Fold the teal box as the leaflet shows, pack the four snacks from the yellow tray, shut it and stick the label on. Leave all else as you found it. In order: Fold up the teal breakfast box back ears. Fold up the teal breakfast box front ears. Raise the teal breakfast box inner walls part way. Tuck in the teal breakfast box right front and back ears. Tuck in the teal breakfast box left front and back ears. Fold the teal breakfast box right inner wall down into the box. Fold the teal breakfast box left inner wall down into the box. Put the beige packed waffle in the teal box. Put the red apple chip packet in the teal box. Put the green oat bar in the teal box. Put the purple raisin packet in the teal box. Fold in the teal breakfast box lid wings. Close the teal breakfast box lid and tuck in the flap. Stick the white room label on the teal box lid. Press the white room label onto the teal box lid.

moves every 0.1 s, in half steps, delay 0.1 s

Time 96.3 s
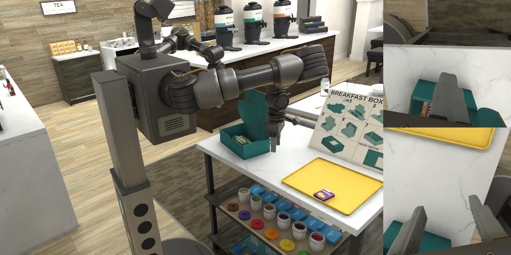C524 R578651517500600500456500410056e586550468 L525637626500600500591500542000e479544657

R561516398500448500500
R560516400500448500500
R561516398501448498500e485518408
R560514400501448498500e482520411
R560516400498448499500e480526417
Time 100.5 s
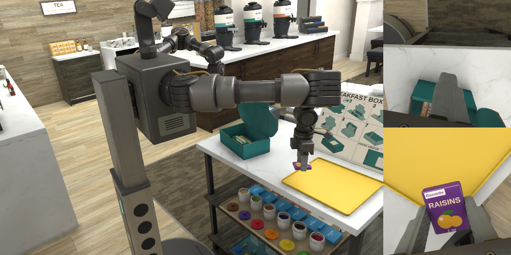C524 R593656492500600500486500401045e584561436 L525637626500600500591500542000e479543657

R442482594499568502500e516494588
R441482596500568500500e512486593
R441480596500568500500e507476604
R442480594500566500500e501480602
R443484597502558501500e494488604
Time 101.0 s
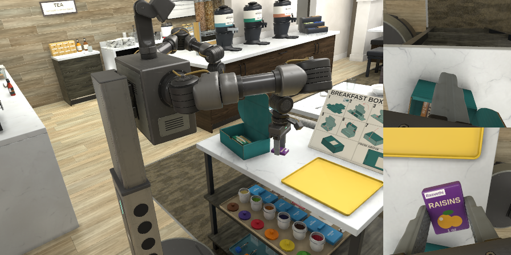C524 R579651516501600499433500426045e587558460 L525637626500600500591500542000e479543657

R447490598501548503500e489482606
R454490603500534500500e484480609
R458496604500522500500e478496607
R458502604500516500500e470510606
R460500605502514501500e466508598
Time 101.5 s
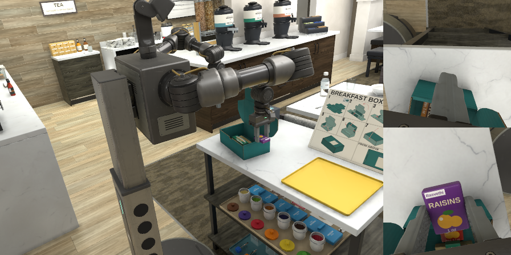C524 R566649542500600499412500452045e584555488 L525637626500600500591500542000e479543657

R459514600502512501500e460518596
R466532588501510498500
R477566555500506500500
R492590525
R499588504
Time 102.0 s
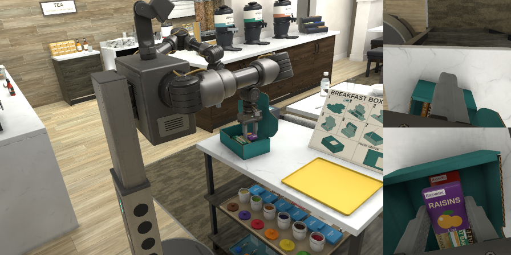C524 R558659563500600499409499459045e574561510 L525637626500600500591500542000e479543657

R501568496
R503540497
R499524497
R500514500501502498500
R500510500501502498512
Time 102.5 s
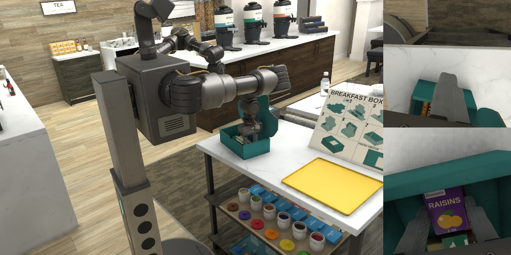C524 R558672563500600500409500459045e573573512 L525637626500600500591500542000e479543657

R500504500500500500500
hold
hold
hold
hold
R501474498
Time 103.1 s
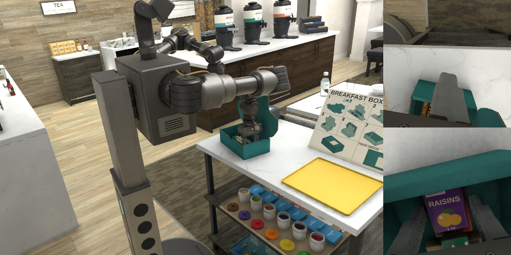C524 R558673563500600500408500460057e573574512 L525637626500600500591500542000e479543657

R501444498
R500414500
R499400502500500500460e504424493
R500392506501500496460e499400497
R502392511503500492460e488392504
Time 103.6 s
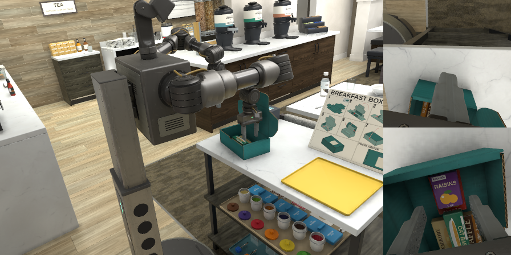C524 R558655563500600500408500460057e574563511 L525637626500600500591500542000e479543657

R503394516504500489460e484406503
R503392522505500487460e475402504
R505392523506500487500e467396503
R505390523507500486500
R503392522507500486500
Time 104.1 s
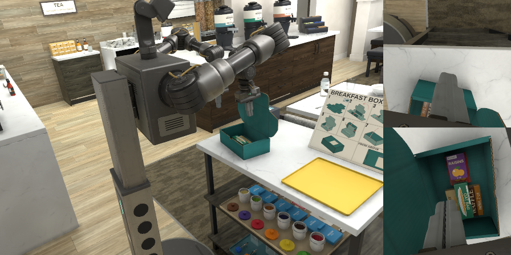C524 R559627568511599505409512460000e569536511 L525637626500600500591500542000e479543657

R505392523505500485500e458416500
R512396525505500487500e449410499
R524404529505500487500e452426498
R552442535e475470506
R576482537501500496500e493506514
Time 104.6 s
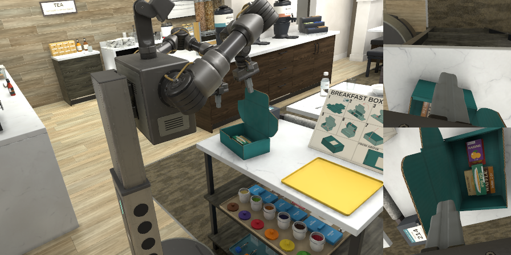C524 R562601575523597510412525461000e559515511 L525637626500600500591500542000e479543657

R565512527
R531524513
R506516502
hold
R496500499
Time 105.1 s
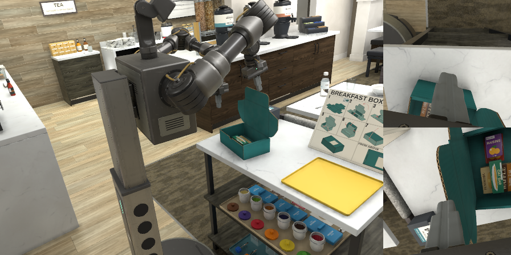C524 R573603580524597510412526461000e558518514 L525637626500600500591500542000e479543657

hold
hold
R504506501
R503510503
R499512502
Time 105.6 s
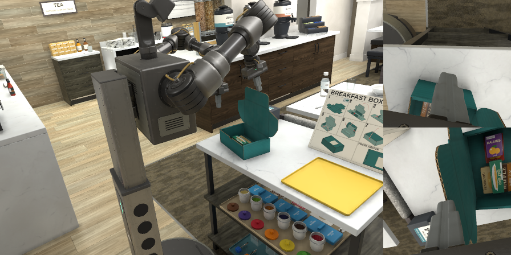C524 R573604580524597510412526461000e558518514 L525637626500600500591500542000e479543657

R496512499
R486508493
R473508486
R462514483
R455520478
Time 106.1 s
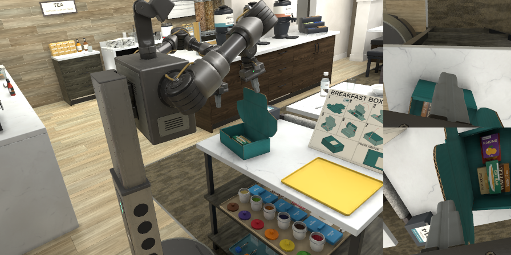C524 R569605578524596511412527461000e559519513 L525637626500600500591500542000e479543657

R447534475
R443550474e504514506
R451570477e506526513
R462580483
R477580488
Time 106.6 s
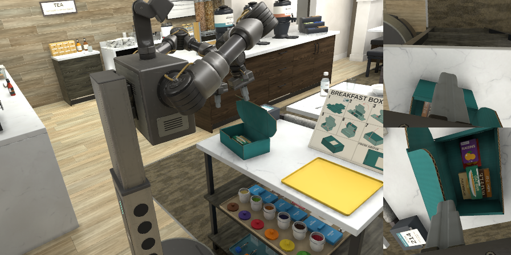C524 R556614572525596511412527461000e559520514 L525637626500600500591500542000e479543657

R487578494
R503572499
R517564506
R526550509
R525536508
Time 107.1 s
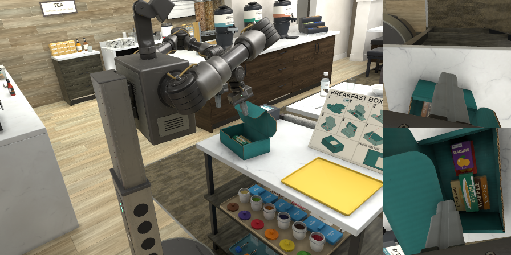C524 R555631572524597510412526461000e563532518 L525637626500600500591500542000e479543657

R504514501
R481492489e496486499
R465466484e488466498
R462450483e486456493
R465440486e485450488
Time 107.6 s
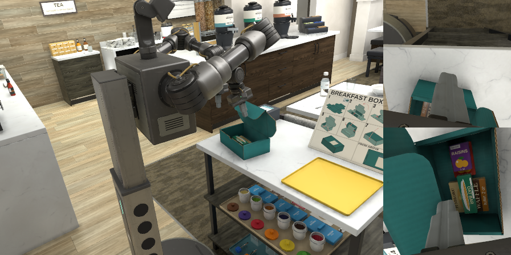C524 R553630571524597510412526461000e562533519 L525637626500600500591500542000e479543657

R477442481499500502500 L502500501
R505464460497500508500 L512498502
R534494431494500513500 L522498503
R555510415492500516500 L534496505
R558514412494500517500e555510407 L542496506
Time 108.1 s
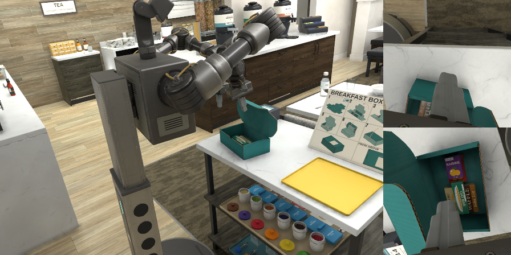C524 R553621561519598508410520460000e565525510 L528637627500600500591500542000e481543656

R556514411494500517500 L545496509
R553512415492500516500 L543496511
R555512420492500516500 L542494512501502498500
R563516429493500514500 L543494511
R574528458494500511500e519522458 L544496507
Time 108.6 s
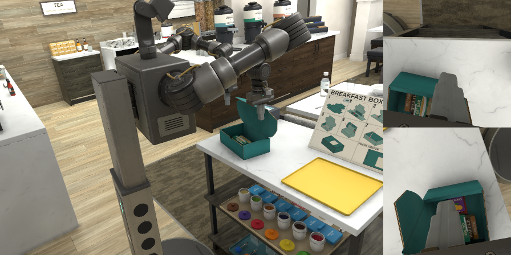C524 R568625539504600502409504460000e578529486 L539636629500600500591500541000e487543652

R582538488 L547496506
R584540520 L544496502
R576538537 L541498497500500500500
R551526541500500500500 L528500493
R524514534 L518500491
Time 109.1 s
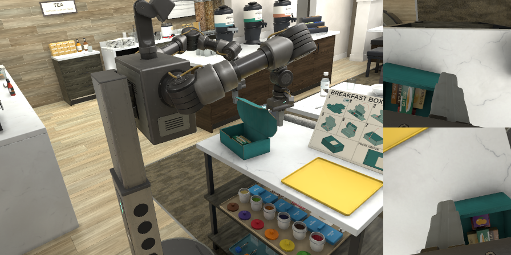C524 R588634540500600500409500460000e581536483 L550635629500600500591500541000e494544646

R506502519
hold
hold
hold
R495500502 L498500493
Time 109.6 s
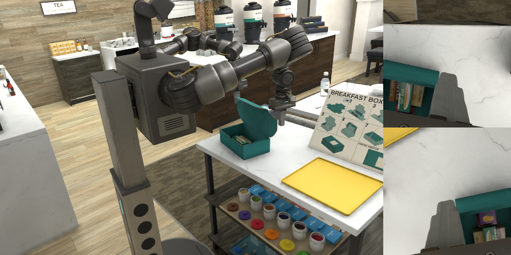C524 R589635543500600500409500459000e581539488 L551635629500600500591500541000e496544644

R488500504 L496500486
R487500506 L496500486
R490500505 L498500489
R487500500 L491500490
R480500495 L483500488
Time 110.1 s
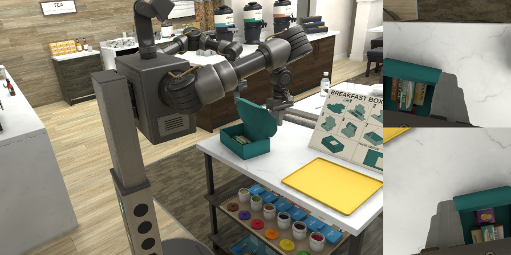C524 R587635544500600500409500460000e580539489 L551635626500600500591500541000e497544644

R470500494 L477500481e492492506
R464500494 L472498478
R458500498e497492501 L472498471
R456498504 L474498464
R457498515 L483498456
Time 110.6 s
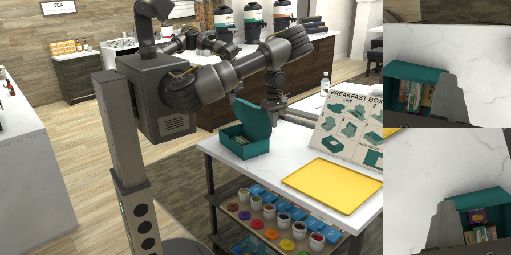C524 R580635542500600500408500460000e580538487 L544635622500600501591500541000e494543646

R462498523 L492498457
R470500532 L504500457
R477502543 L516500455
R484502547 L524502455
R489504545 L526504460
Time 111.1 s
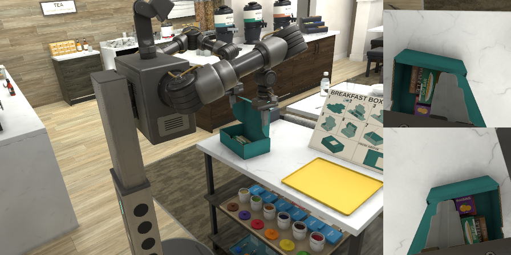C524 R572635549500600500409500460000e578538493 L544635611500600500591500541000e497543643

R495510528 L519512477
R497518509 L506518489
R487524495 L488524492
R476526490 L476526490
R465532486 L465532486
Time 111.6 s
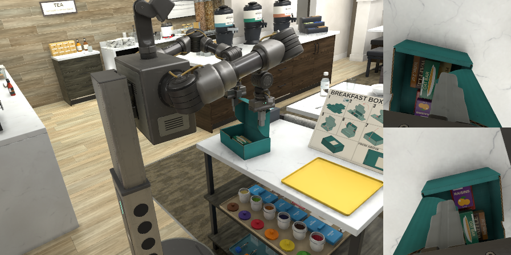C524 R569639553500600500409500460000e577541499 L545639606500600500591500541000e501545640

R457536483e502518505 L458536481e495518509
R456530481 L456530481
R456520481 L456522481
R457520479 L456520481
R460522480 L458522481
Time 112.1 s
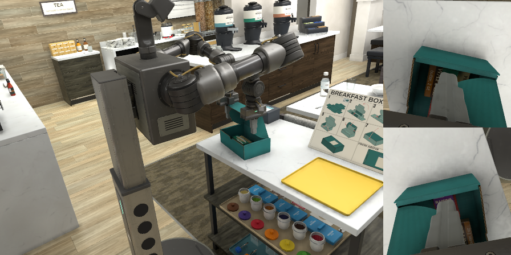C524 R558645549501600501409501460000e578544499 L535645602501600500591499541000e499549643

R462524483 L461524484
R469518485498500499540 L465524486
R489482488502500494540 L472522490
R511440493504500489540 L477520494
R515408505506500483540e482416492 L479518499
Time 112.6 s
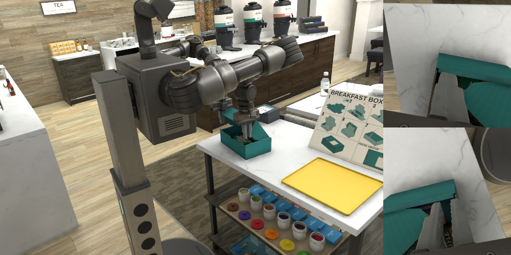C524 R552646545504600502409504460019e578547500 L527650598501600500591499541000e498553644

R504404520507500481540e467410510 L481516500
R482428553508500482529 L484514503
R466464581508500484500 L488512504
R457496595505500485500 L492510506
R456514591505500487500 L494508504
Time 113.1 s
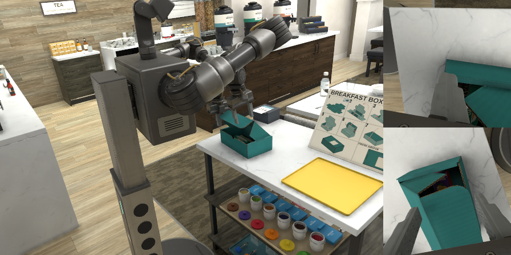C524 R549629556519598509410521460070e570530507 L523653597501600500591499541000e498556645

R469526559
R486530527503500497500
R501522504
hold
hold
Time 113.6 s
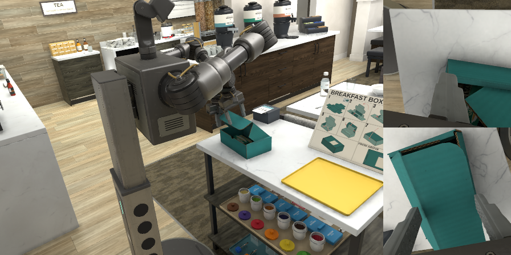C524 R544634567524597511412526461070e561535521 L522654597501600500591499541000e498557645

hold
hold
hold
R514510507500494500500 L499502502499494502500
R525520513500488500500e508510496 L500502500499488502500
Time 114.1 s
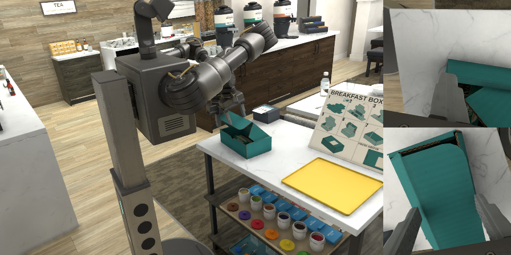C524 R544634567524597511412526461070e561535521 L522654597501600500591499541000e498557645

R523526512498490499500 L499504502
R516526508 L497506503
R513530506 L492510504499498502500
R514532507 L490512503
R514530509 L490512503
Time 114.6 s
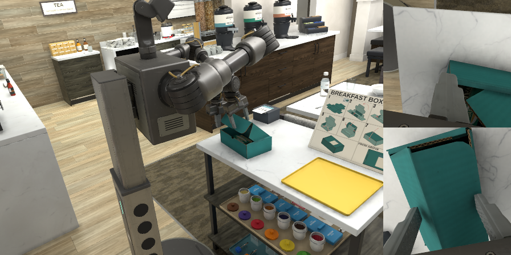C524 R548641569523597511414526456070e563539521 L521655597500600500589500545000e498557645

R513526506 L490512503
R511522506 L489512502
R509522505 L487514502
R507524504 L487518500e500510500
R506526502 L488520498e503508497
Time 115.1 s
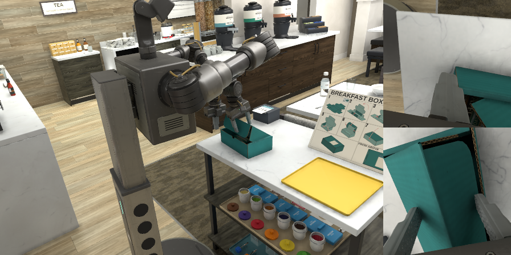C524 R551647571523597511414526456070e564545522 L518658597500600500589500546000e497560646

R502524501504500495500 L489520496e504516495
R501522498506500489500 L489522494e503520499
R495520496507500486500 L489524496
R493518496506500487509 L488520498
R487516494499500504500 L483498513
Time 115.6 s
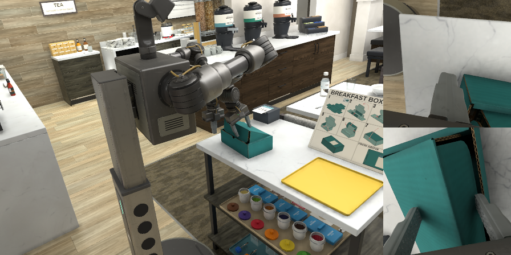C524 R551652571531594516417535457071e562549525 L515663596500600500589500546000e497564646

R482512492490500522517 L482468534501500498530
R482508490485500531500 L492444561504500493500
R484506490484500533500 L507436578508500484500
R486508493485500531500 L531440589514500473500
R489510496486500527500 L553450592518500466500e441462535
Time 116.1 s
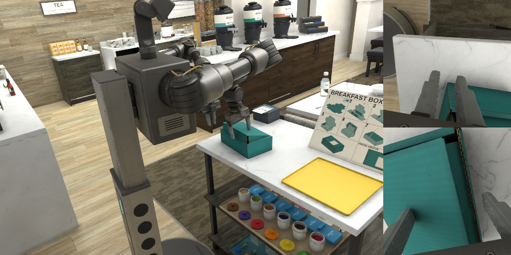C524 R548654569513599507412515455089e565551522 L514653609508600503589491546027e487557654

R492512497488500521500 L567456593522500461500e448474529
R494512498492500516500 L576458592523500457500e445490530
R496514499 L583466584521502457500e453510526
R498514499 L593476579521502457500e463524521
R498514499 L604490567521502457500e476542515
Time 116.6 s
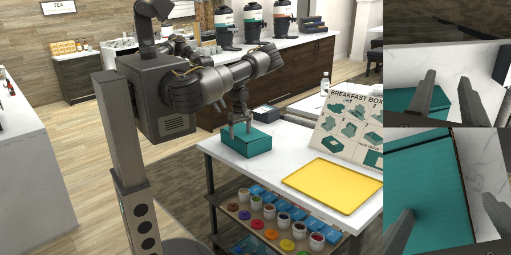C524 R546657568501600501411501454088e567555520 L533642632542588521579453540030e473552662

R498514499 L609500559521500457500e488556511
L611506551521500457500e494562506
R498502499 L607508545521500458500e497566503
R498484499e497482501 L579506534516500467500e501548498
R501464496499500502460 L548504521509500480500e501532498
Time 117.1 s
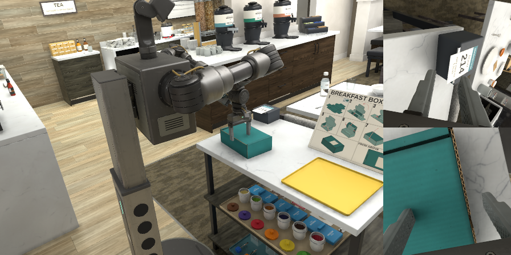C524 R546658568501600501411501454088e567556521 L559643647569563535557423528030e470565664

R523442483500500500460 L523500508506502489500
R548432466500500500460
R571438453500500500460 L502500494501500498500
R585454445499500502460
R590464440499500502460
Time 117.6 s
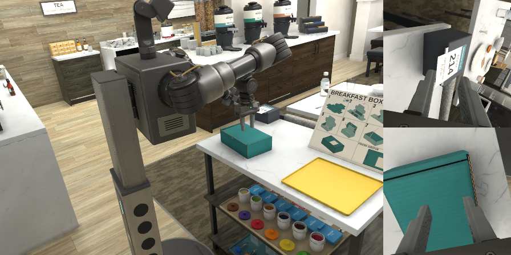C524 R557644561500600501411501454035e572545512 L564643649573557537552418525030e470569664

R587466445500500500472e526466431
R566472457
R541480474
R520492486
hold
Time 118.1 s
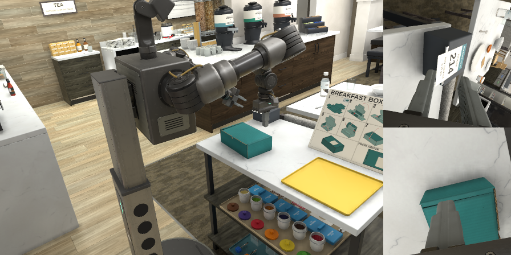C524 R574637550500600501411500454000e578539496 L564643648573557537551418525030e470569664

R500500500
hold
hold
hold
L508510496498508493496
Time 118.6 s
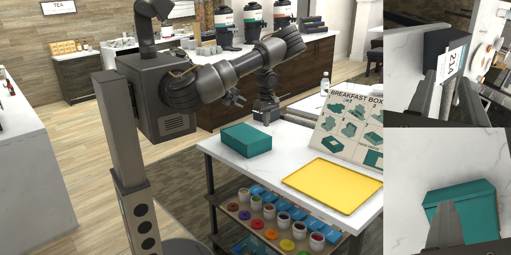C524 R574637550500600500411500454000e578538496 L564643648573557537551418525030e470569664

L517522493497516484500
L523534493496522473500e471564505
L528538493497528467500e473580499
L528542493498530463500e478590490
L530536491500530462500e488592481
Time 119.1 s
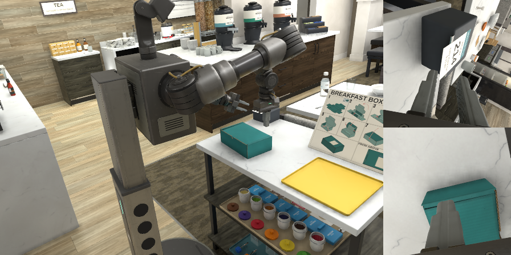C524 R574637550500600500411500454000e578538495 L569650647587543521540410520026e466580664

L540538495500528464500e502588471
L549534500498526470500
L551524507498518480500
L545514511
L535504510
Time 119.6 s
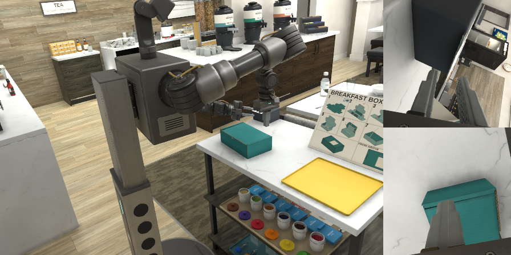C524 R574637550500600500411500454000e578538496 L580658647598521502521403515026e469599657

L523502506500500500474
L511500504
hold
hold
L500500500
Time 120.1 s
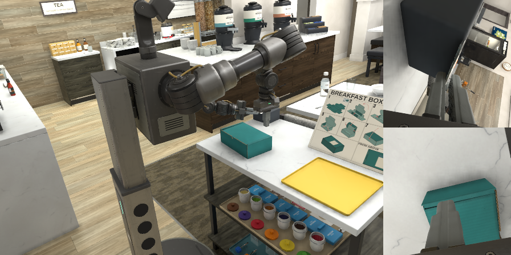C524 R574637550500600500411500454000e578538496 L585658648598521502520403515004e472601655

hold
hold
L498514499499498504500
hold
hold
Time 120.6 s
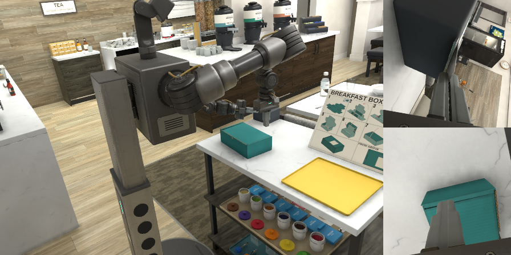C524 R574637550500600500411500454000e578538496 L585657648598519502519403514000e472601655

L500502500
L502490501
L503470503
L503448503
L502436501e495452521
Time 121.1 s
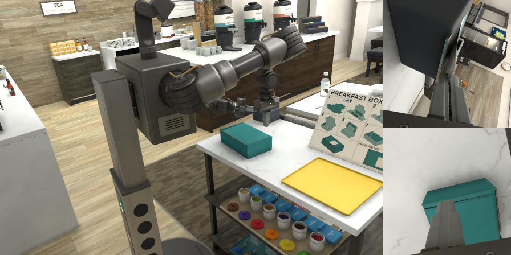C524 R574637550500600500411500454000e578538496 L585653649598521503520403515000e471598656

L492438493e488452523
L476450473500502500500e480462523
L458466450e469476521
L444478428500504500500e471488516
L439486420500506500500
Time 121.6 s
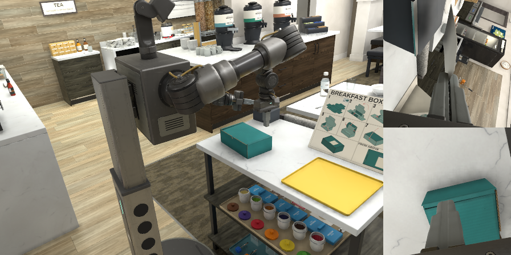C524 R574637550500600500411500454000e578538496 L579641642598521502521403515000e467588662

L434494414500508500500
L435500412500508500500
L436500415501508498500e484524499
L436500415499508497500e487528495
L435500412498508499500e488536492
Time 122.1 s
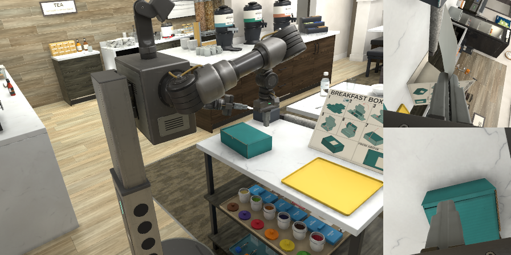C524 R574637550500600500411500454000e578538496 L563640620598521496522403513000e460591664

R499500502 L437500413500508500500e487544487
R498504512 L438500411500508500500e495552479
R495508526 L445498409501506498500
R493512540 L462500402501506498500
R493514551500498500500 L482500399
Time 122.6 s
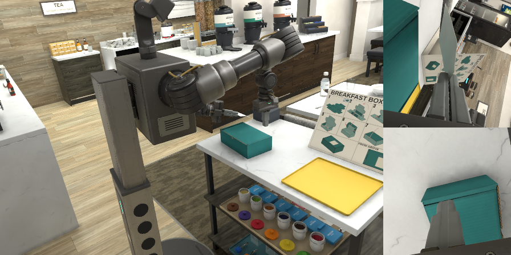C524 R574638554500600500411500454000e577539498 L547640597597521490522403512000e458603660

R493516552 L502500397500502500500e548580430
R493518551 L514500399e544582420
R495512540 L517500421e523570432
R495508526 L511500449e508550452
R497502514 L504498476
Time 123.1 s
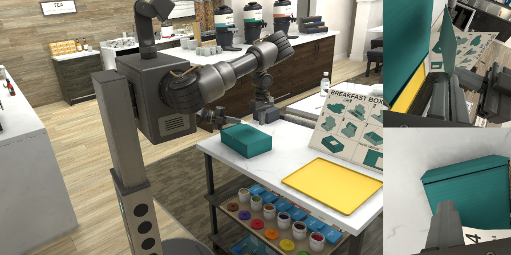C524 R572642565500600500412500453000e572544510 L549640574597522489523403512000e466623643

hold
hold
hold
R500500500 L498514499
L494530498
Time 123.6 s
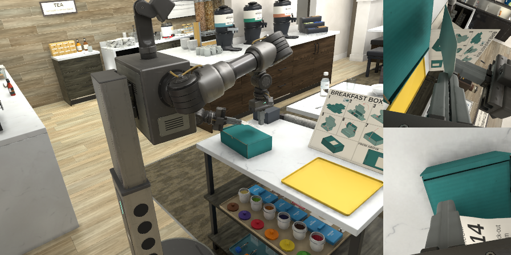C524 R572642567500600500412500453000e572544511 L549640572597521489523403512000e467626640

L491544497
L491548495
L491546495
R499504502 L493540496e494510492
R488520521 L497530497
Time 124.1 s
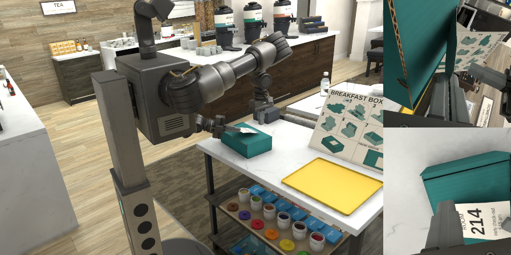C524 R572642567500600500412500453000e572544511 L547651571597521489522403512000e463630638

R477538541 L498520499
R470550555 L500514500
R470550557 L499510502
R477546543
R488538523 L500500500
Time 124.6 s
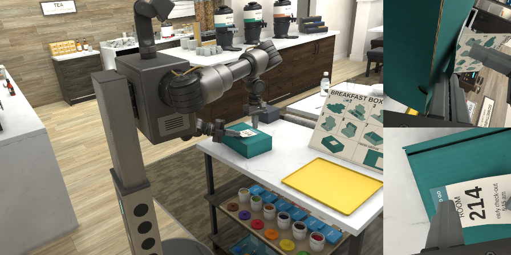C524 R566653578500600500412500453000e566553522 L547655571597521488523403512000e463631637

R497526509
R497518503500498500500
R500512500
L500500500500500500513
R501506498 L500496500
